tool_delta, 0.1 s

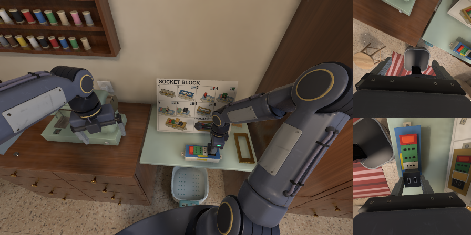R 175 666 386, -1 100 0, 8 0 100, 43. L -240 453 303, 0 100 0, 96 0 28, 110. Base. Camera 1548, 0 76 65, 100 -1 0

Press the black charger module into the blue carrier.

R498499504500500500490 L500500500500500500500 B500500500
